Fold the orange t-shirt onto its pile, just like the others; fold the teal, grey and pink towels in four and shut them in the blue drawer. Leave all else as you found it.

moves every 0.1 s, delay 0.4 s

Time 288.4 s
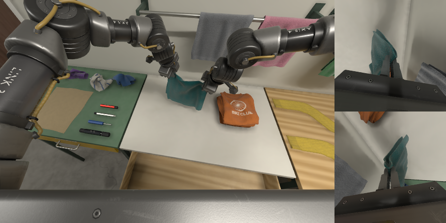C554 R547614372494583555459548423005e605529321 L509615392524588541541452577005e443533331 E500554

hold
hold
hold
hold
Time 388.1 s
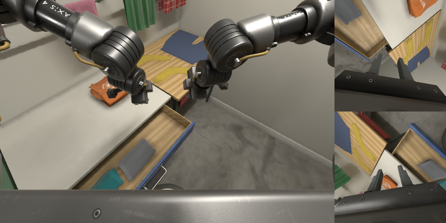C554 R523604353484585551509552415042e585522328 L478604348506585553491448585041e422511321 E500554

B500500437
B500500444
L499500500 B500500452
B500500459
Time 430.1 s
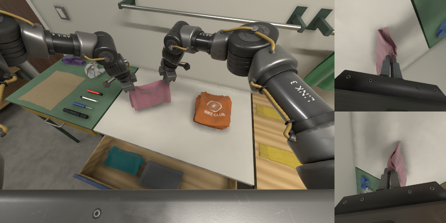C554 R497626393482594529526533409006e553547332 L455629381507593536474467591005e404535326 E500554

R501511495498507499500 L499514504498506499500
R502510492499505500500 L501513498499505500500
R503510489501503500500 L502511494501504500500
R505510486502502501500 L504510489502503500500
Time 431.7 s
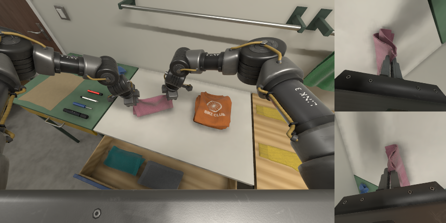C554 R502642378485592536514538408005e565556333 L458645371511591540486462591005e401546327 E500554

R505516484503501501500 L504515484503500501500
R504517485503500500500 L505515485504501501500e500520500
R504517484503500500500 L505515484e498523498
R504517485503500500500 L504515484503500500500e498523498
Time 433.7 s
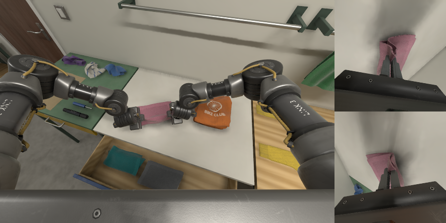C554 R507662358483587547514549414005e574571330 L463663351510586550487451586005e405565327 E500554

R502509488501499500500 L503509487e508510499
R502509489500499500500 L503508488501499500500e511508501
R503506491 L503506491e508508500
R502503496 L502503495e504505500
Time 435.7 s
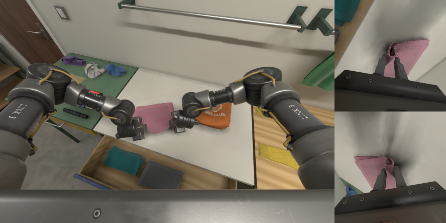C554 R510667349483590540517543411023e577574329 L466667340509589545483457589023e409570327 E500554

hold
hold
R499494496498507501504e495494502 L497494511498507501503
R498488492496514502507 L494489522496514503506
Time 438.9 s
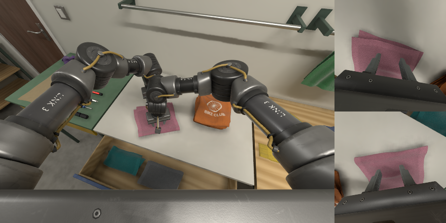C554 R489660343496599516403500476049e547570329 L480660381498600507597500524051e449560332 E500554

L500500500
hold
hold
hold
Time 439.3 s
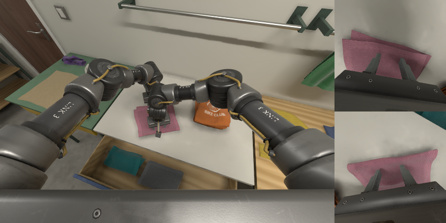C554 R489670343496599516403500476052e547577327 L480670381498600507597500524051e452570330 E500554

hold
R500507500 L500507500
R500513500 L500513500
R500514500 L500514499
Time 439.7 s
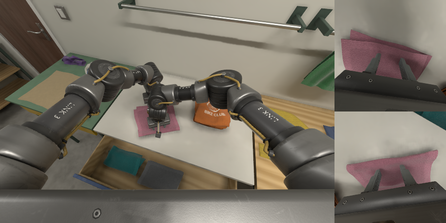C554 R489670343496599517403500476052e547577328 L479670381498600507597500524051e452570330 E500554

R500508500 L500508500
R500505499 L500504500
R500504499500500500497 L500503500
R500503500500500500490
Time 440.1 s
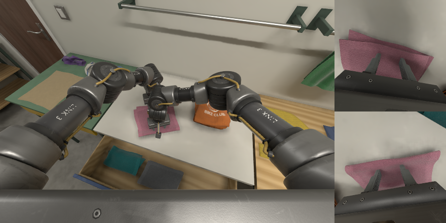C554 R489672343496599516403500476052e546578327 L479673381498600507597500524051e453573329 E500554

R500502500500500500490 L500502500
R500502500500500500506
hold
hold
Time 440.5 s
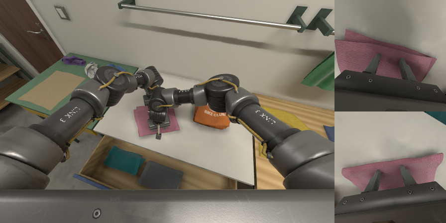C554 R489675343496599517403500476052e546580326 L479675381498600507597500524051e454575328 E500554

hold
hold
hold
R500502500500500500495 L500501500500500500495
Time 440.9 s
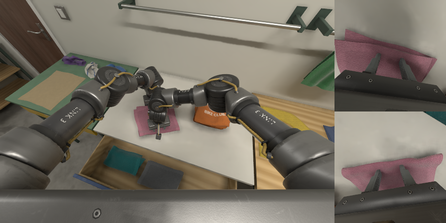C554 R489675343496598517403500476052e546580326 L479675381498600508597500524051e455575328 E500554

hold
R501502500500500500497
hold
hold
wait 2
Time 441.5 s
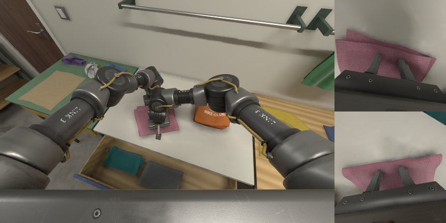C554 R489675343496598517403500476047e546580326 L479675381498600508597500524046e455575328 E500554

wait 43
R500502500499500500496 L500502500500500500494
hold
hold
L500501500500500500497
hold
hold
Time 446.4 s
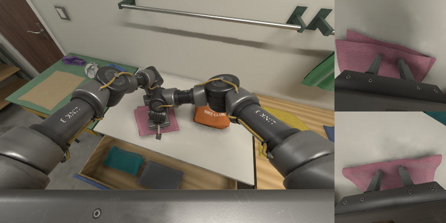C554 R489675343496599516403500476044e546580326 L479675381498600508597500524041e455575328 E500554

hold
R501502501500500500494 L500502500500500500497
L500502500500500500497
L500502500500500500497
hold
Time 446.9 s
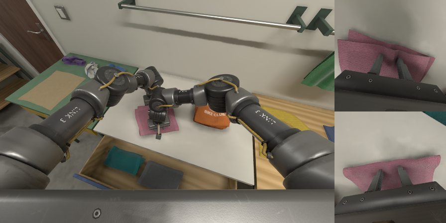C554 R489675343496599516403500476041e546580326 L479675381498600508597500524038e454575328 E500554

R500502500500501500497
hold
R500502500500500500496 L499501500500500500496
hold
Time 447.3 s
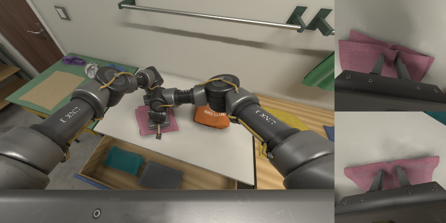C554 R489675344496599516403500476035e546580327 L479675381498600508597500524033e454575328 E500554

hold
L500502500
R500502500500500500494 L500502500500500500494
hold
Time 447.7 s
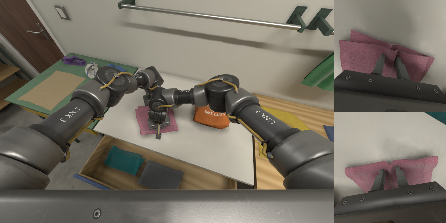C554 R489675343496599517403500476029e546580327 L479675381498600508597500524029e454575328 E500554

R501502500500500500497 L500502500500500500497
hold
R501502500500500500495 L499502500499500500496
hold
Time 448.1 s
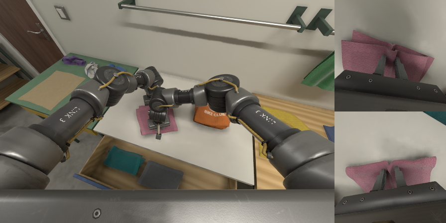C554 R489675343496599517403500476024e546580327 L479675381498600508597500524023e454575329 E500554

hold
hold
R500502501500500499494 L500502500500500500494
hold
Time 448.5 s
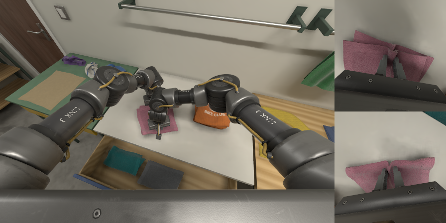C554 R489675343495598517403499476018e547580327 L480675381498600508597500524017e454575328 E500554

hold
R501502500
R501502500499500500495 L500501500500500500494
hold
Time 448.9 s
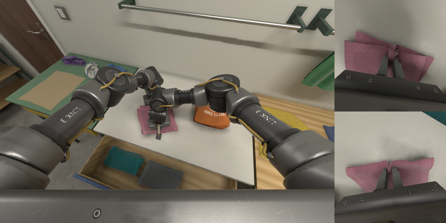C554 R489675343495598517403499476013e546580327 L479675381498600507597500524014e455575328 E500554

hold
L500502501
R501502500500500500495 L500502501500500500494
R501502501500500500495
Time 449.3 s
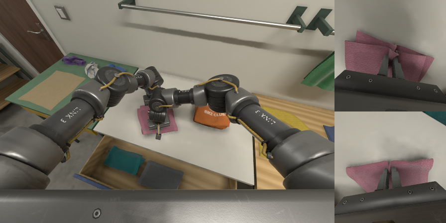C554 R489675343496599517403500476009e546580326 L479675381498600508597500524011e455575328 E500554

L500501500500500500495
L500501500500500500495
L500501501500500500495
hold
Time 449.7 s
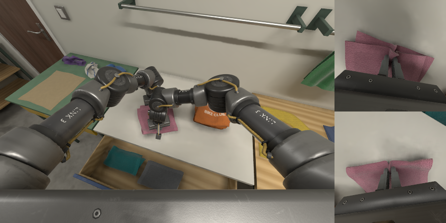C554 R489675343496599516403500476007e546580327 L479675381498600507597500524010e455575328 E500554

R501502500
hold
hold
R501496500 L500495500
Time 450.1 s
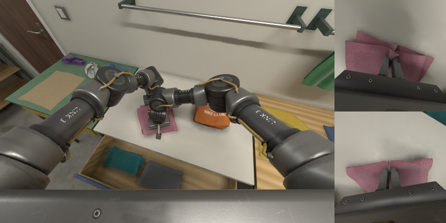C554 R489675343495599516403500476007e546580327 L479675381498600508597500524010e455575328 E500554

R501489500 L500488500
R500483500 L500483501
R500481500e501484505 L500481500
R500479499e501483505 L500479499
R501478500 L500477500
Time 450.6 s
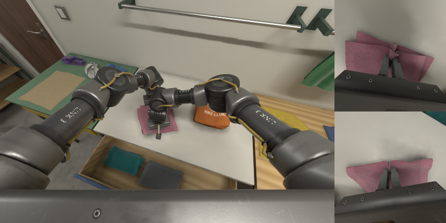C554 R489674343496599516403500476007e547580327 L479674381498600507597500524010e454574328 E500554

R500477499500499500500 L500476499500498500500
R501476498499498500500 L499476498499497500500
R502474496499497500500 L499473496499496500500
R503473495499496499500 L499472493498496500500
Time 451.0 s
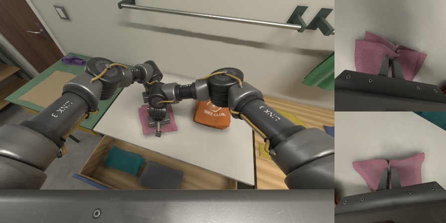C554 R489667343496599516403500476007e547574328 L479667381498600508597500524010e450568330 E500554

R503471493499496499500e504470505 L499470492499496499500
R503469492499496500500e504465505 L499469491499497499500
R505468491499496500500e504466504 L498468489499497500500
R505470491499496499500 L498468489498497500500
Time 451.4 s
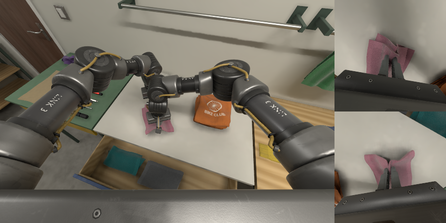C554 R489657342495599516404499474007e549569330 L479658380498600507596500527010e446560332 E500554

R504480494e501475501 L499479493
R502492497e500484501 L500492497
L500500499500499500500
hold
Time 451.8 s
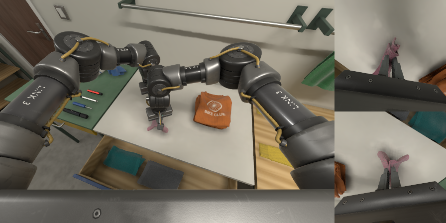C554 R491645340495599515405500468007e551557332 L479645377498600506595500531010e440551333 E500554

hold
hold
hold
hold
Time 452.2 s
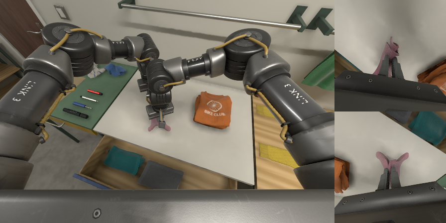C554 R492640338495599514406500467007e551550332 L478640375498600505594500533010e438548333 E500554

hold
hold
hold
hold
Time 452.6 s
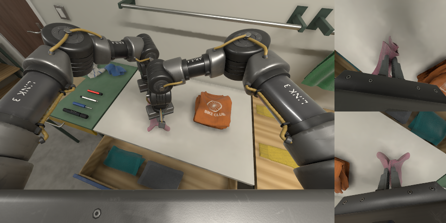C554 R492640338495599514406500467007e551550332 L478640375498600505594500534010e438548333 E500554

hold
hold
hold
hold
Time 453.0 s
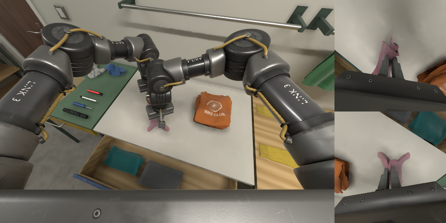C554 R492640338495599514406500467007e551550332 L478640375498600505594500534010e438548333 E500554

hold
hold
hold
hold
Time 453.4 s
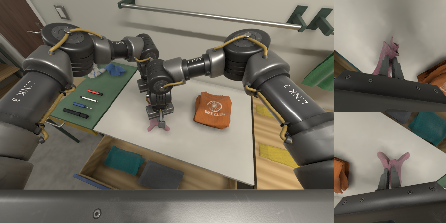C554 R491640338495599514406500467007e551550332 L478640375498600505594500534010e438548333 E500554

hold
hold
hold
hold
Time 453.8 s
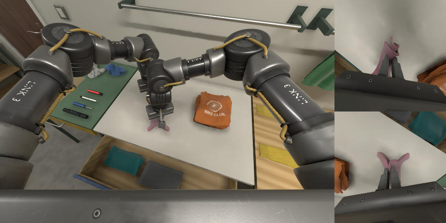C554 R492640338495599514406500467007e551550332 L478640375498600505594500534010e438548333 E500554

hold
hold
hold
hold
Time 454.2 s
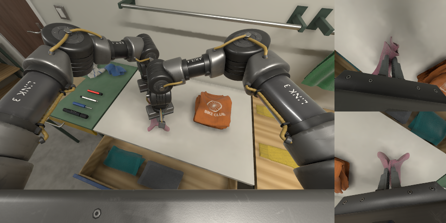C554 R492640338495599514406500467007e551550332 L478640375498600505594500534010e438548333 E500554

hold
hold
hold
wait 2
R501499500500499500500 L500500499500499500500
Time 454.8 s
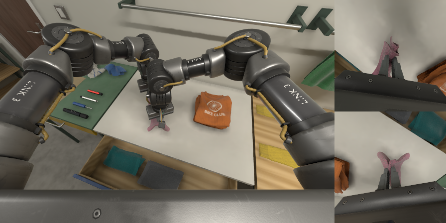C554 R492640338495599514406500467007e551550332 L478640375498600505594500534010e438548333 E500554

R507499500500494500500 L499499496500494499500
R514498500500488500500 L498498492499488498500
R518498499500484499500 L498498488499484498500
R519498499501483499500 L500498487499484498500
R519498499501483499500 L501498486499484498500e489496500
R519498500501483499500 L501498486499483498500e490493500
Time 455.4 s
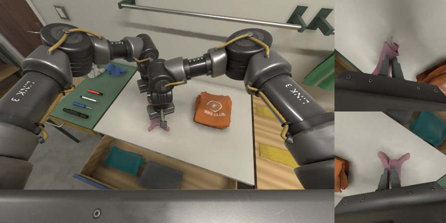C554 R493640338495599514407500462007e552550332 L478640374499600505592499538010e437548333 E500554

R518498499500483498500 L501498485499483498500e491495499
R518499498500483498500 L502499484499483498500
R518499498500484499500 L503499483499484498500
R518499498501484499500 L503499483499484498500
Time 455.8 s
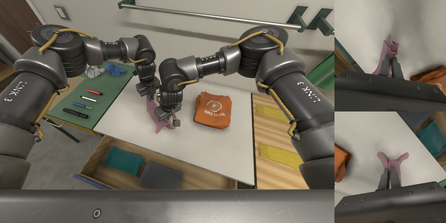C554 R500640338493599514417502445007e560549333 L478639369501600504583497555009e432548333 E500554

R518500497501484499500e519494499 L503500482500484498500e491500499
R518500497501483499500 L504500482500484498500e494496499
R518499497501484499500 L504499482501484498500e493496499
R518500497502484499500 L505500481502484497500e491500499
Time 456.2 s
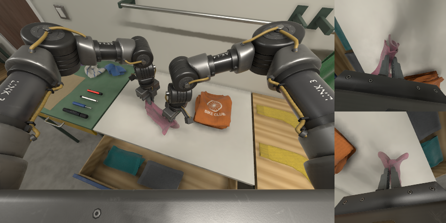C554 R508638338491599512433503426006e568546333 L479638363503600503567496575009e428547333 E500554

R518500497503484499500 L506500480503484497500e491505499
R517500497504484499500 L508500480503485498500e497504500
R517501496504485499500 L509501479503485498500
R518501496504485499500 L512500477503484498500
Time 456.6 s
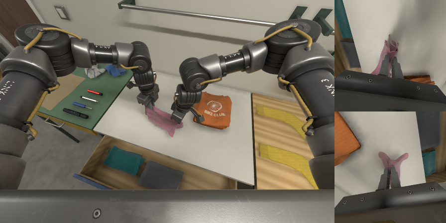C554 R515639337490599512451506413006e575545332 L480639356505600505549494587009e425547333 E500554

R518501496503485499500 L513501476503484498500
R518501496503484499500e512500496 L514501475503485498500e514498501
R518501496504484499500e520500495 L515501474503485497500e519492501
R517501496504484499500 L516501473503485497500e524491501
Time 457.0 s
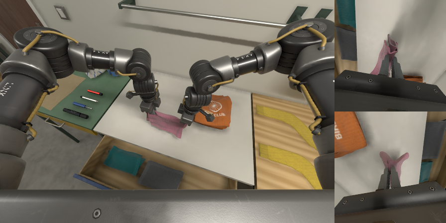C554 R521639335488598515471511405006e583544331 L484639347507599511529488595009e423549332 E500554

R517501496504484499500 L517501472503484497500e528491501
R516502495503485499500 L516502473502485498500e532491500
R511500497 L511499483501490499500
R505502498501496500500 L504502492
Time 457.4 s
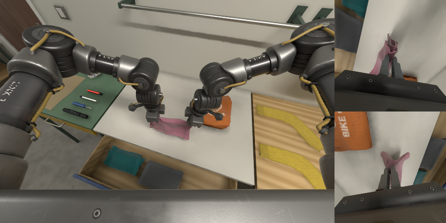C554 R528640334486598517492516402006e591544329 L489639337507598516508483598009e428549333 E500554

hold
hold
hold
hold
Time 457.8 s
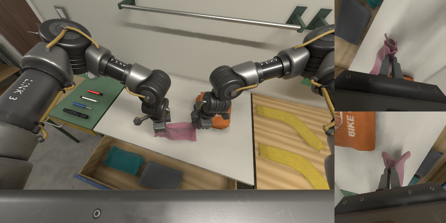C554 R533641333484597518508519402006e598545327 L494640329506598520492480598009e439545333 E500554

hold
B497500495
B490500484
L499499499 B480501467
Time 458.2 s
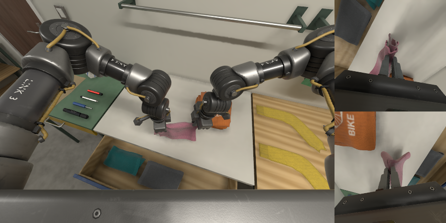C554 R534641332484597518509520402006e599545326 L494640329506598520492481598009e439546333 E500554

L501498497 B470501451
R504498495 B462502438
B456503430
L501499498 B453503424
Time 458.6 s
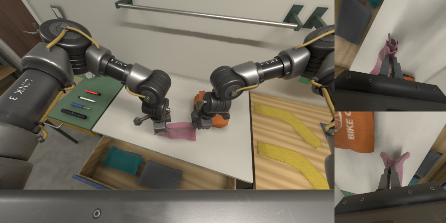C555 R534641332484597518508519402006e598545327 L495641328506598520492481598009e438545332 E500554

B454503427
R498499500500501499500 L498500500 B457503432
B462502440
B470501453
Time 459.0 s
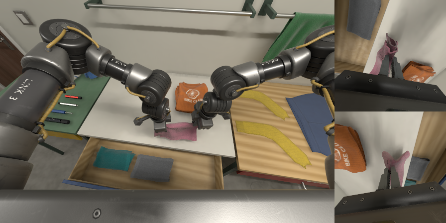C554 R534641332484597518509520402006e599545326 L494640329506598520492481598009e439545333 E500554

R499501501 B480501468
L498501502 B490500483
L497501503
R497501503
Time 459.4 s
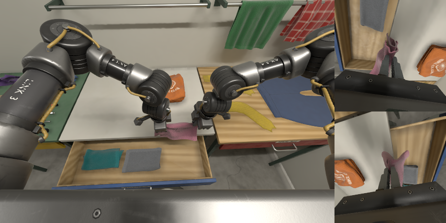C554 R534640333484597519508520402006e597545330 L494640329506598520492480598009e437546334 E500554

hold
hold
hold
hold
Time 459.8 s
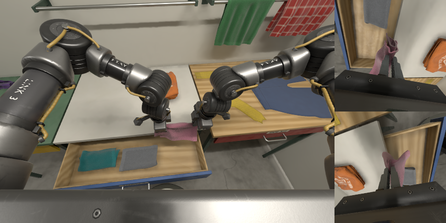C554 R533640333484597519508520402006e598545327 L494640329506598520492480598009e439546334 E500554

hold
hold
R500500501
hold
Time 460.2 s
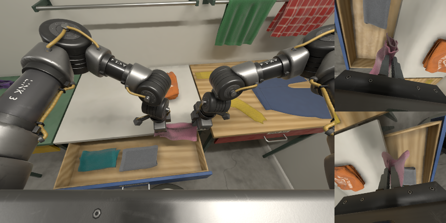C554 R533640332485597518508520402006e598545327 L494640329506598520492481598009e439545333 E500554

R500499499
hold
hold
hold
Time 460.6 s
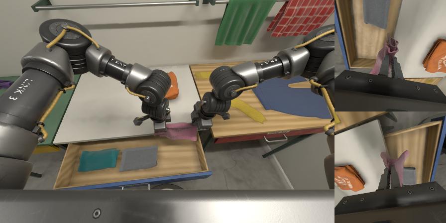C554 R533641332485597518508520402006e598545327 L494640329506598520492481598009e439545333 E500554

hold
hold
hold
hold
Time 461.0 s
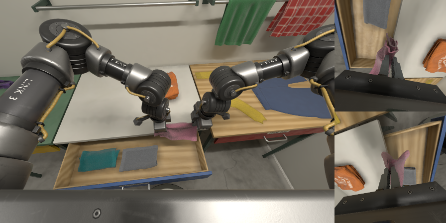C554 R533640332485597518508520402006e598545327 L494640329506598520492481598009e439545333 E500554

hold
hold
hold
hold
